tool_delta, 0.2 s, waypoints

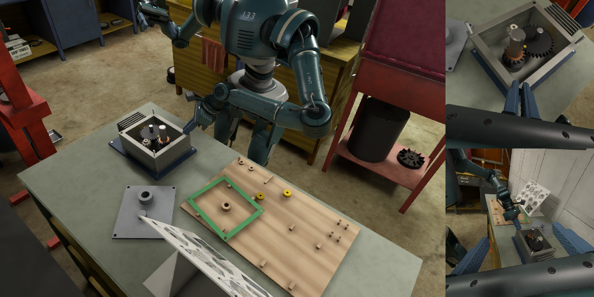R -221 453 1122, 41 25 -88, -77 -41 -48, 110. L -108 689 823, -63 78 -1, -1 0 100, 6. Base. Camera 800, 2 69 73, 100 -3 0

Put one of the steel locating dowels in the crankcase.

R499501500500500500500 L487500515500498499494 B500500500
